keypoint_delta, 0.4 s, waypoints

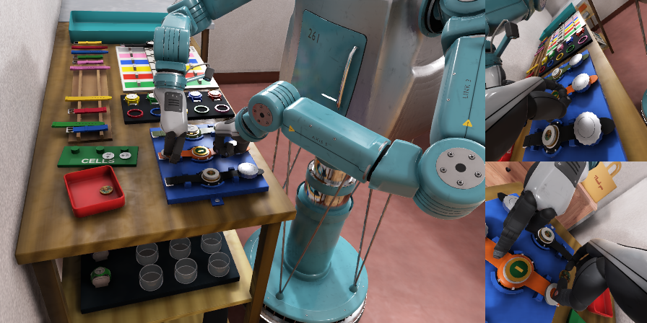R -101 458 653, -13 99 3, 21 6 -98, 9, tips 18 30 107, 18 64 107, 6 45 63. L 21 469 654, -2 100 2, 66 3 -75, 0, tips 33 -78 94, 29 -110 121, 5 -40 64. Base. Camera 1297, 6 57 82, 99 -11 0

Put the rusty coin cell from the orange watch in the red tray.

R446504452468493466468491486t501514492i502487494m500500500 L499510502506498491506500491t500500500i499514504m500500500 B500500500
